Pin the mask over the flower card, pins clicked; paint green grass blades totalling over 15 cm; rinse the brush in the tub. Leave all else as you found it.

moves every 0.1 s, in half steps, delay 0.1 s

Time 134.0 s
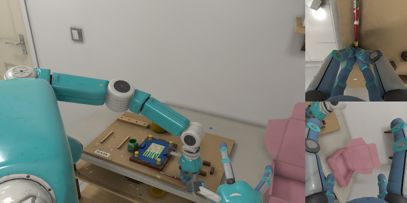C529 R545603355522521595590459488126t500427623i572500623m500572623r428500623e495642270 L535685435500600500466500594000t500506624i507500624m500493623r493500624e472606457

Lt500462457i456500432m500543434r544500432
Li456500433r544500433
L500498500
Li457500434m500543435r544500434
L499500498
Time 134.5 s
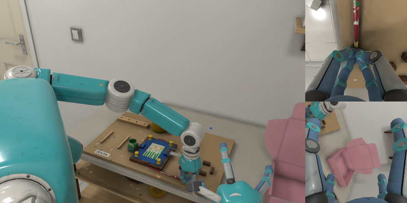C529 R545603355522521595590459488126t500427623i572500623m500572623r428500623e495642270 L535686435500600500466500594000t500505623i506500623m500495623r494500623e471607457

hold
hold
L482500509
L465500516
L454500522
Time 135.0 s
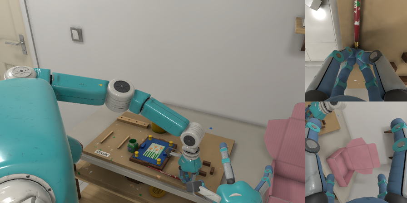C529 R545603355522521595590459488126t500427623i572500623m500572623r428500623e495642270 L533686436500600500466500594000t500505623i506500623m500495623r494500623e470605462

L451500524e488474557
L450500523e485476554
L450500523
L454500522
L462500519
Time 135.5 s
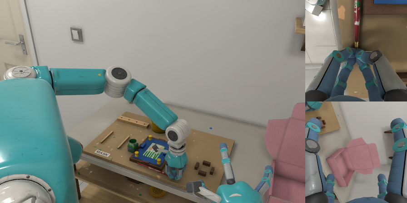C529 R545603355522521595590459488126t500427623i572500623m500572623r428500623e496642270 L522686441500600500466500594000t500505623i506500623m500495623r494500623e467600474

L477500510
hold
hold
hold
L498498501t500466464i458500443m500541444r542500443
